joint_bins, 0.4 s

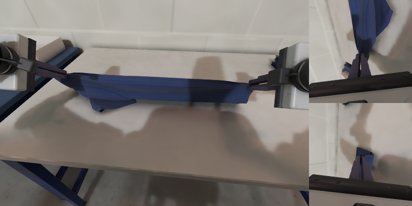R joints 125 63 -115 128 -121 66 -17, 544 -260 125, 76 -1 -64, -64 0 -76, 7. L joints -23 103 30 122 68 -52 -39, 544 371 124, 76 0 -64, -64 0 -76, 4. Torso joints 197. Base. Head 6 42. Camera 153 9 373, 74 8 -67, 10 -99 0

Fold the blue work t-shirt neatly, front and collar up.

116 139 122 150 103 131 145 15 132 98 116 148 102 118 129 3 128 128 128 128 128 128
